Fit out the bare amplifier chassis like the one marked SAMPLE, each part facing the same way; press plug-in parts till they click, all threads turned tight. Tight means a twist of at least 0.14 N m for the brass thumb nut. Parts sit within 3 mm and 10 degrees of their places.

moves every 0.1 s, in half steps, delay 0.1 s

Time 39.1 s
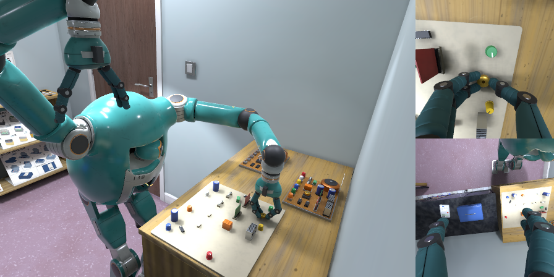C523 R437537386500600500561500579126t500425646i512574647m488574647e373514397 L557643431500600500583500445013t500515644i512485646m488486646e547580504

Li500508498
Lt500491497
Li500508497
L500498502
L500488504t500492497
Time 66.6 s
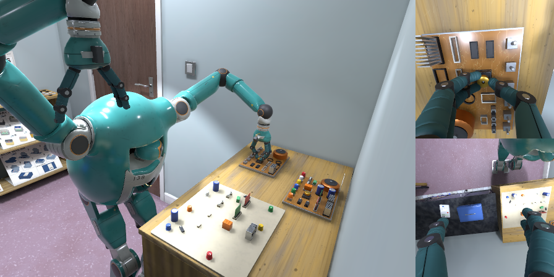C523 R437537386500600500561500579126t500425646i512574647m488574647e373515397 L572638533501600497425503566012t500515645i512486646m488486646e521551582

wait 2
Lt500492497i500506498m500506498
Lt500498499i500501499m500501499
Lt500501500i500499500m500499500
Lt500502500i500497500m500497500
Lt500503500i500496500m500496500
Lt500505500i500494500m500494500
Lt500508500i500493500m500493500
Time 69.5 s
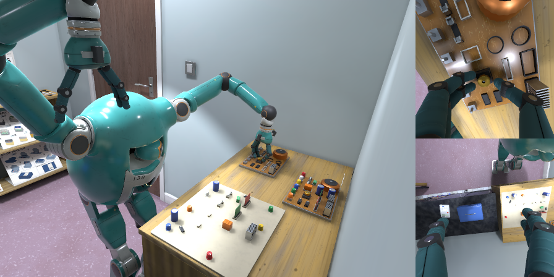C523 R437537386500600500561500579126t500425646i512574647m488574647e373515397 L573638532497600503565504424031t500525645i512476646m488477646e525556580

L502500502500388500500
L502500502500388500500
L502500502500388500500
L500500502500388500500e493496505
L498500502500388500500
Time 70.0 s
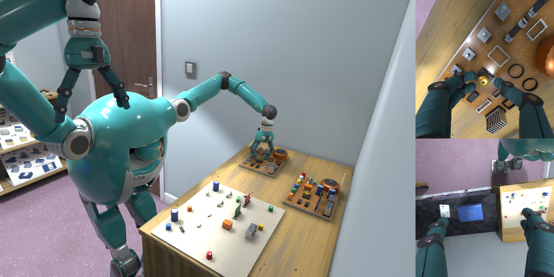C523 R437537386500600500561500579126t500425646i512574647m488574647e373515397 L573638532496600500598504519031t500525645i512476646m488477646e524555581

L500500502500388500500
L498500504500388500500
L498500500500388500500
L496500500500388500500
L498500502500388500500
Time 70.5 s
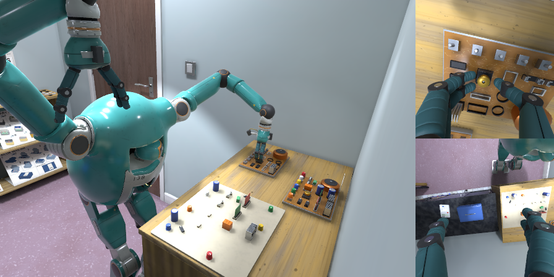C523 R437537386500600500561500579126t500425646i512574647m488574647e373515397 L573638533499600497532503595031t500525645i512476646m488477646e523553581

L498500502500388500500
L498500500498402500500
L498500500498444500500
L500500500500482500500
hold
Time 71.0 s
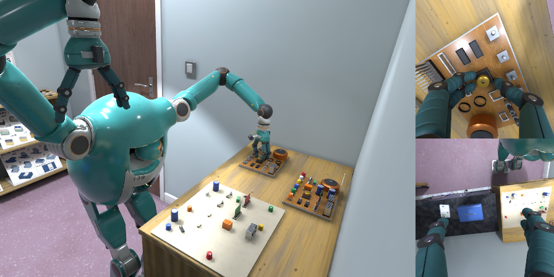C523 R437537386500600500561500579126t500425646i512574647m488574647e373515397 L572638533502600497456503590031t500525645i512476646m488477646e521550581

hold
L502500500500508500500t500495500i500505500m500505500
L502500500500516502500t500497500i500501500m500501500
L500500500500512502500t500493498i500505499m500505499
Lt500498500i500503500m500503500
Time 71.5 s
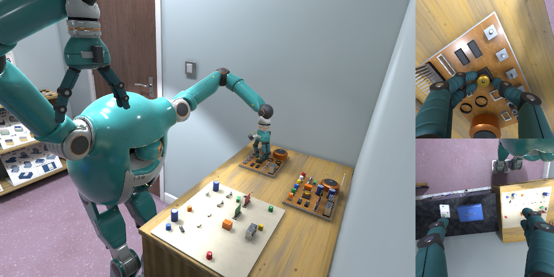C523 R437537386500600500561500579126t500425646i512574647m488574647e373515397 L572638533501600497462503592026t500522645i512479646m488479646e522551581

Lt500496500i500504500m500504500
Li500503501m500503501
Lt500497501i500504501m500504501
Lt500497500i500504500m500504500
Lt500491497i500508497m500508497
Lt500487494i500511495m500510495
L500500500500506500500t500488495i500510496m500509496
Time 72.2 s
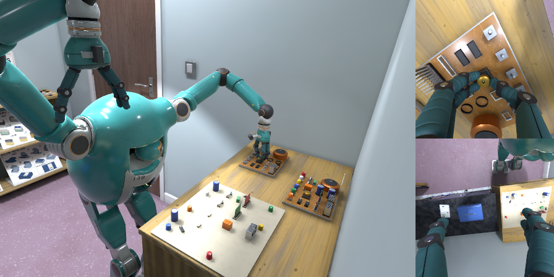C523 R437537386500600500561500579126t500425646i512574647m488574647e373515397 L572638533501600497463503593015t500516645i512484647m488485647e522551581

L502500500500538498500t500487495i500511496m500510497
L502498500500570496500t500486494i500512496m500511496
L502498500500586496500t500485494i500513496m500512496
L502498500502588496500
L502498500502588496500
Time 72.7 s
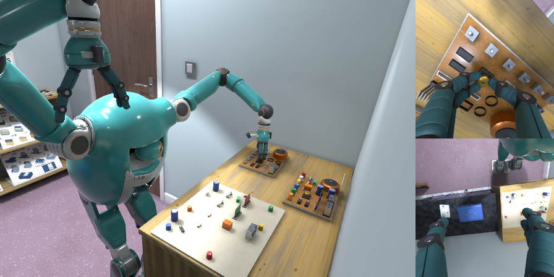C523 R437537386500600500561500579126t500425646i512574647m488574647e373515397 L572639533501600497506503600012t500514644i512486646m488486646e522551581

L502500500500588498500
L502500500500588498500t500487495i500510496m500510496
L502500498502590496500t500489495
L500500498502590496500t500490496i500509497m500509497
L500498498500588496500i500508497m500508497
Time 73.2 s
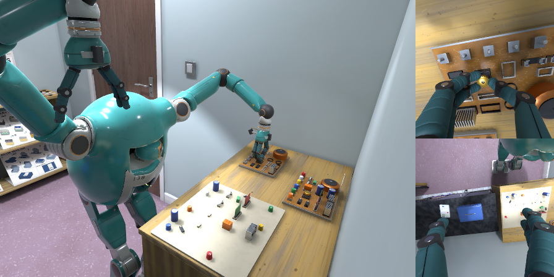C523 R437537386500600500561500579126t500425646i512574647m488574647e373515397 L573639533501600497578501563012t500514645i512486646m488486646e522552581

L500500500500588496500t500490496
L500500500500590496500i500507497
L500498498502590496500t500491496
L500498498502588496500m500507497
L500500500500588498500
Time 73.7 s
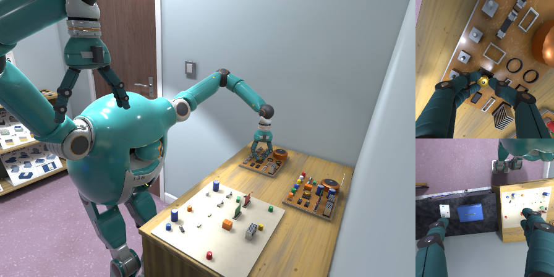C523 R437537386500600500561500579126t500425646i512574647m488574647e373515397 L573638532501600497599499484012t500515645i512486646m488486646e522552581

L500500500500588498500
L500498500500588496500t500488495i500508497m500508497
L500498500500588496500m500509497
L498498500502588496500t500487494
L498498500502590496500
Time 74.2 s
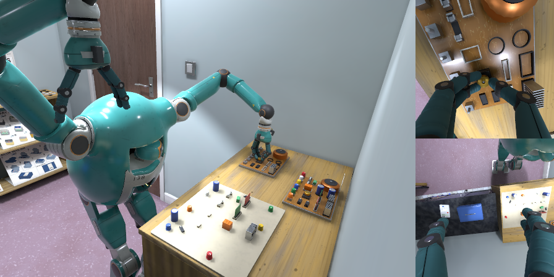C523 R437537386500600500561500579126t500425646i512574647m488574647e373515397 L573638532500600497562497421012t500515645i512486646m488486646e522552581

L500498500500590496500
L500498502500588496500
L498498502500588496500
L500498502500588498500
L500498502502588498500
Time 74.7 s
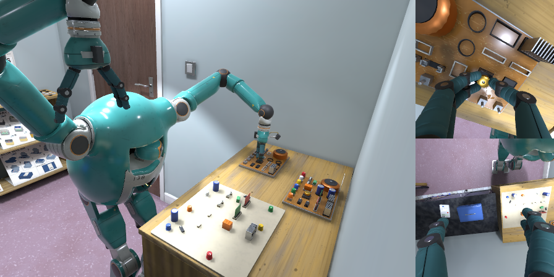C523 R437537386500600500561500579126t500425646i512574647m488574647e373515397 L572639532501600497474498403012t500515645i512486646m488486646e522552581

L500498502502588496500
L500498502500588496500
L500498502500588496500
L500498502500590496500
L500498502500590498500
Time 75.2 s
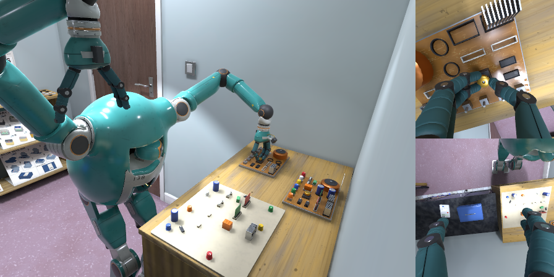C523 R437537386500600500561500579126t500425646i512574647m488574647e373515397 L572639532501600498411500454012t500515645i512486646m488486646e522552581

L502498502500588498500
L502498502500588496500
L502498502500588496500
L502498502502588496500
L502498502502578496500
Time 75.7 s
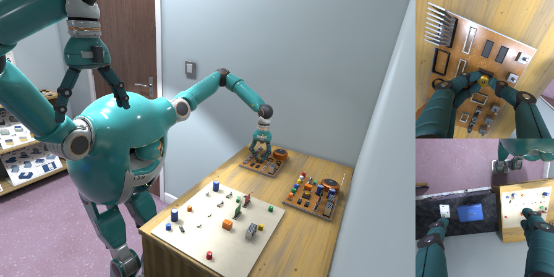C523 R437537386500600500561500579126t500425646i512574647m488574647e373515397 L572639532501600497406502535012t500515645i512486646m488486646e522551582

L502498500500546498500
hold
Li500509497
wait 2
Lt500493498i500505499m500505499
Lt500499500i500500499m500501500
Lt500502500i500499500m500499500
Lt500502500i500497500m500497500
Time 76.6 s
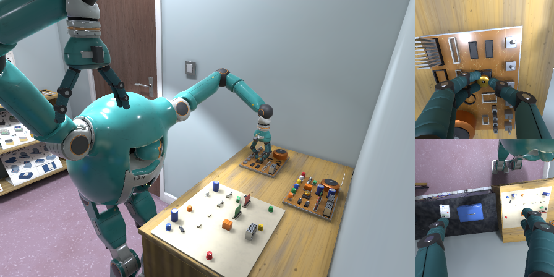C523 R437537386500600500561500579126t500425646i512574647m488574647e373515397 L572638533501600497425503566013t500516645i512485647m488486647e522551582

Lt500503500i500496500m500496500
Lt500507500i500492500m500492500
Lt500508500m500493500
Lt500505500
Li500498500m500497500
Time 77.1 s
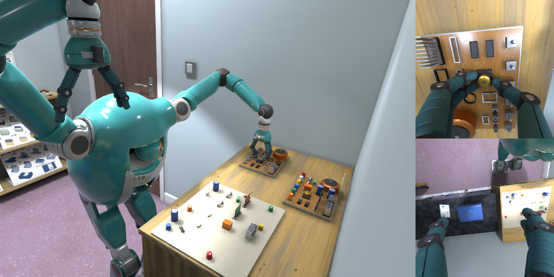C523 R437537386500600500561500579126t500425646i512574647m488574647e373515397 L572638533501600497425503566027t500523645i512478647m488479647e522551582

hold
L498500500502476500500
L498500498502432498500
L498500498502402498500
L500500498500394500500
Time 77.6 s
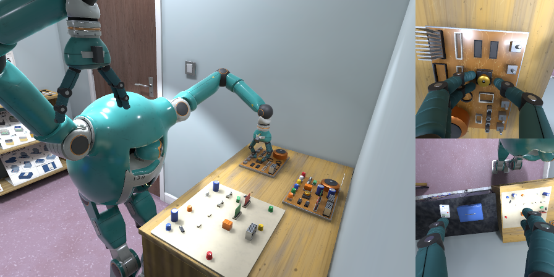C523 R437537386500600500561500579126t500425646i512574647m488574647e373515397 L572638532502600499412503547032t500525645i512476647m488476647e522551581

L500500498500392500500
L500500498500392500500
L500500498500392500500
L500500498500392500500
L502500498500392500500
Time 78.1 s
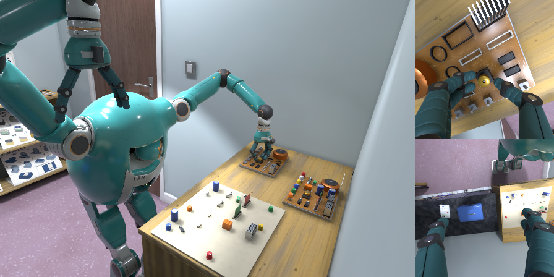C523 R437537386500600500561500579126t500425646i512574647m488574647e373515397 L572638532503600502413503450032t500525645i512476647m488476647e523552581

L502500498500392500500
L502500498500392500500
L502500500500392500500
L502500500500392500500
L502500500500392500500
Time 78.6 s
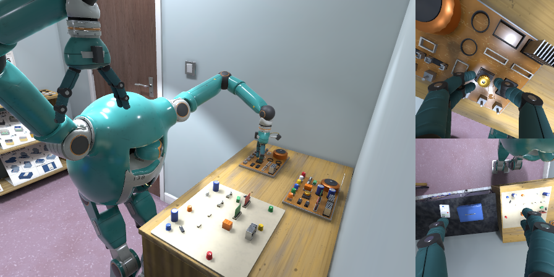C523 R437537386500600500561500579126t500425646i512574647m488574647e373515397 L573638532500600504497504400032t500525645i512476647m488476647e524555580

L502500500500392500500
L502500502500392500500
L502500502500392500500
L502500502500392500500
L502500502500392500500
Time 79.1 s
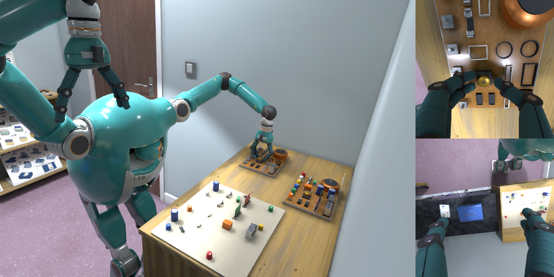C523 R437537386500600500561500579126t500425646i512574647m488574647e373515397 L573638532497600503583504445032t500525645i512476647m488476647e525556580

L502500502500392500500
L500500502500392500500
L500500502500392500500
L500500502500392500500e493494505
L498500504500392500500
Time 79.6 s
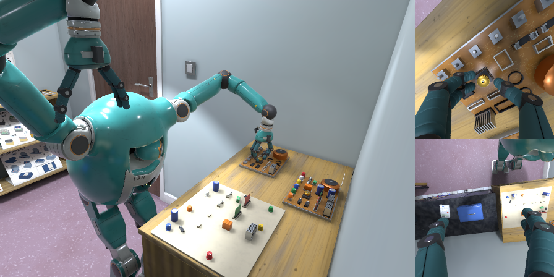C523 R437537386500600500561500579126t500425646i512574647m488574647e373515397 L573638532497600499591503542032t500525645i512476647m488476647e524554580

L498498500500416500500
L498500502500460500500
L500500500500490500500
hold
hold
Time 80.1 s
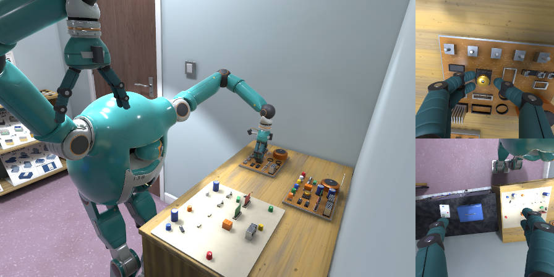C523 R437537386500600500561500579126t500425646i512574647m488574647e373515397 L573638533498600498553503585032t500525645i512476647m488476647e523552581

hold
L500502500500508500500t500492500i500508500m500509500
L500502500500516500500t500488500i500512500m500512500
Lt500491500i500509500m500509500
Lt500493497i500506498m500506498
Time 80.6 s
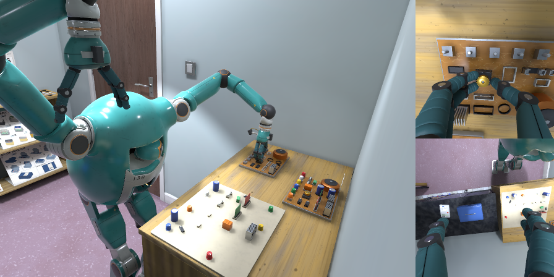C523 R437537386500600500561500579126t500425646i512574647m488574647e373515397 L573639533498600498558503581017t500517646i512483647m488483647e523553581

Lt500486493i500511495m500511495
Lt500478488i500518492m500518492
Lt500477488i500518492m500519492
Li500518492m500519491
Lt500477488i500519492m500520491
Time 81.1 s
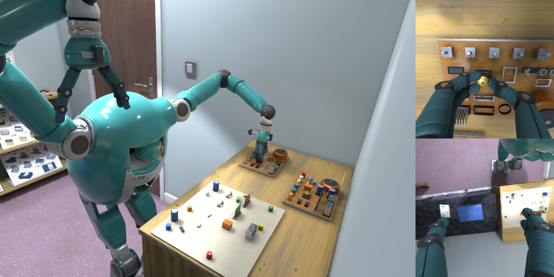C523 R437537386500600500561500579126t500425646i512574647m488574647e373515397 L573639533498600498558503581011t500513644i512486646m488485646e523553581

Li500518492m500521491
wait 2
L502498498498518500500
L502498498498550498500
L502498498498572498500
L500498498498580498500
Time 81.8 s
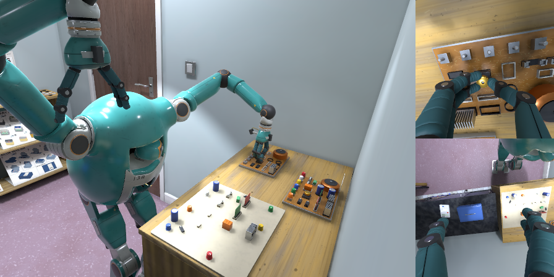C523 R437537386500600500561500579126t500425646i512574647m488574647e373515397 L573639533498600498576503565010t500513644i512487645m488485646e523553581

L500498498498580498500
L500498498498580498500
L500498498498574498500
L500498498498560498500
L498498498500552498500
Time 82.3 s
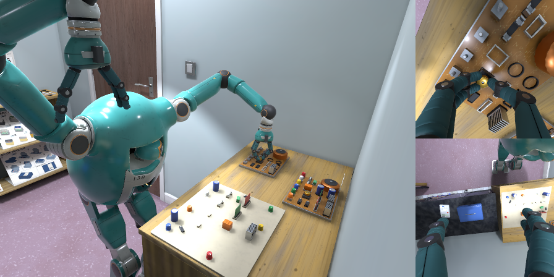C523 R437537386500600500561500579126t500425646i512574647m488574647e373515397 L573639532497600497600503498010t500513644i512487645m488485646e523553581

L498498498500550498500
L498498500498550498500
L498498500498550498500
L498498500500550500500
L498498500500548500500
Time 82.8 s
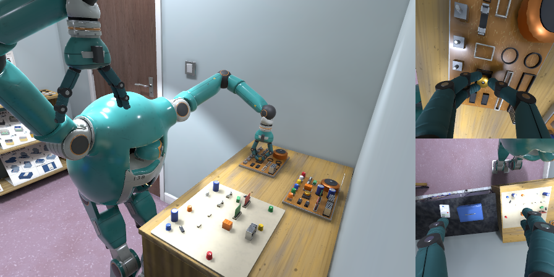C523 R437537386500600500561500579126t500425646i512574647m488574647e373515397 L573639532498600498588501453010t500514644i512487645m488486646e523553581

L498498500498548498500
L498498500498550498500
L498498500498550498500
L498498500498550498500
L498498500500548498500
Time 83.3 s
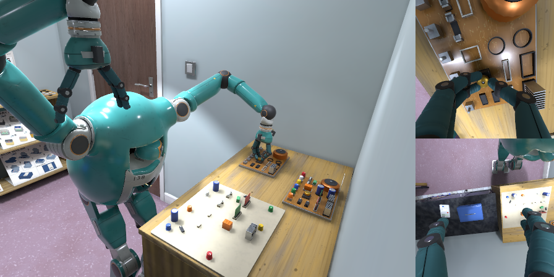C523 R438537386500600500561500579126t500425646i512574647m488574647e373515397 L573639532497600497557499418010t500514644i512488645m488486646e524554581

L498498500500548500500
L498498502498550500500i500516494
L498498502498550498500
L500498502500550498500
L500498502500550498500
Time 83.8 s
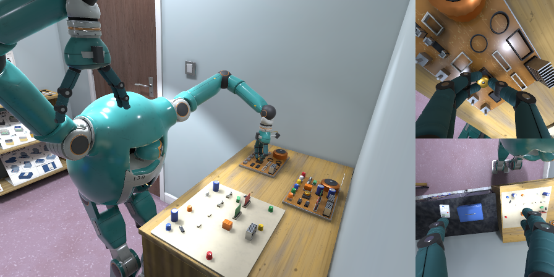C523 R437537386500600500561500579126t500425646i512574647m488574647e373515397 L573639532497600498514498401010t500514644i512488646m488486646e524554581

L500498502498548500500
L500498502498548500500
L500498502498550498500
L500498502498550498500
L500498502500542498500
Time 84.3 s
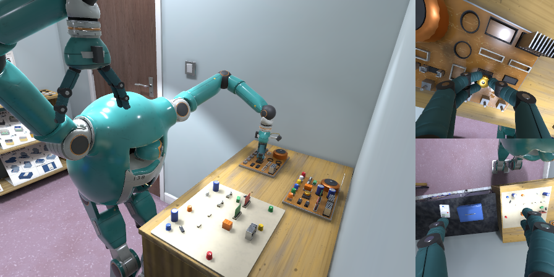C523 R437537386500600500561500579126t500425646i512574647m488574647e373515397 L573639532497600498468497405010t500514644i512488646m488486646e524554581

L500498502500528500500
L500500500500498500500
hold
hold
hold
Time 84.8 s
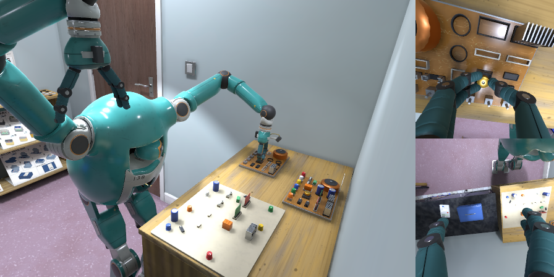C523 R437537386500600500561500579126t500425646i512574647m488574647e373515397 L572639532497600499458498409010t500514644i512488646m488486646e524554581

hold
L500500502498514500500
L500500502498530500500
L500500500500538500500
L500500500500538500500
L500500502498538500500
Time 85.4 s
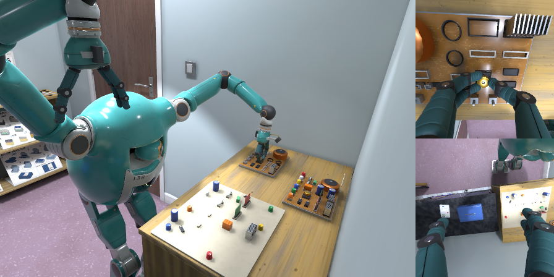C523 R437537386500600500561500579126t500425646i512574647m488574647e373515397 L572639532497600499440497420010t500514644i512488646m488486646e524554581

L500500502498534500500
L500500502500522500500
hold
hold
Lt500482492i500512495m500515494
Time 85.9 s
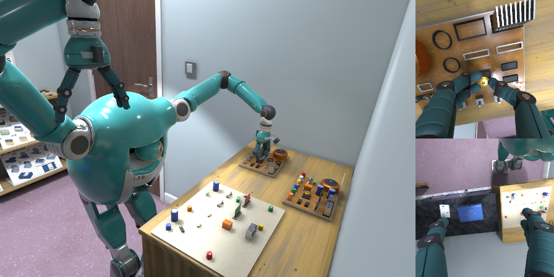C523 R437537386500600500561500579126t500425646i512574647m488574647e373515397 L572639532497600499425497434011t500514645i512488646m488486646e524554581

Lt500494497i500504498m500505498
Lt500501500i500499500m500499500
Lt500502500i500498500m500498500
L500500500t500502500i500497500m500496500
Lt500503500i500496500m500496500
Lt500507500i500491500m500492500
Lm500494500
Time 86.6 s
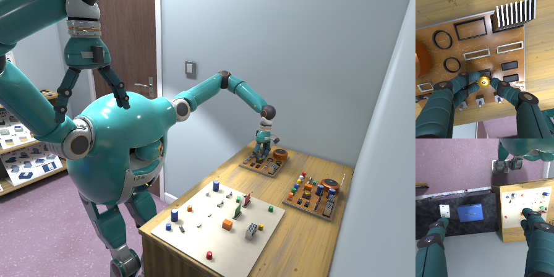C523 R437537386500600500561500579126t500425646i512574647m488574647e373515397 L572639532497600499425497434019t500519645i512483646m488482646e524554581

Lt500504500
hold
hold
Li500500501
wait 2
L500486498i500501500
L499474492500502500500
